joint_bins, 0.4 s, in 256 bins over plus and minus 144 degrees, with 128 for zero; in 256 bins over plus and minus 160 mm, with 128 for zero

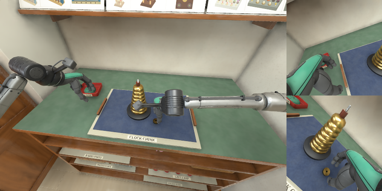R joints 93 47 -101 125 42 -77 87, 477 -90 65, 0 -1 -100, 100 -1 0, 39, tips 15 20 125, 24 74 125, 6 73 125, -10 40 66, -21 39 59. L joints 38 47 -17 113 53 -81 37, 553 221 147, -1 -29 -96, -100 0 1, 59, tips 15 -10 124, 24 -84 126, 6 -84 125, -10 -40 66, -21 -39 59. Torso joints 246. Base. Camera 162 -5 484, 74 -4 -68, -5 -100 1

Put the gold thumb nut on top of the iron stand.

126 127 125 126 124 130 130 103 128 128 128 128 128 128 128 128 128 128 128 128 128 128 128 128 129 128 128 128 128 128 158 128 128 128 128 128 128 128 128 128 128 128 128 128 128 128 127 128 128 128
